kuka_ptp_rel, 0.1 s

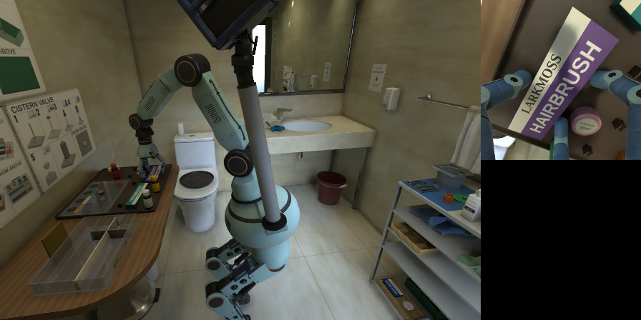R joints 25 10 112 7 48 -30, 372 -179 26, 0 0 -100, 100 1 0, 73, tips 0 -46 147, 38 22 147, -37 22 146. Torso joints 156. Base. Camera 72 838 516, -11 -90 -41, -99 13 -2

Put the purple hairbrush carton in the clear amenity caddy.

GRIP(63.0)
SET_thumb({thumb_x 0.0, thumb_y 2.4, thumb_z 0.0})
SET_index({index_x -1.0, index_y -1.2, index_z 0.0})
SET_middle({middle_x 1.5, middle_y -0.1, middle_z 0.0})
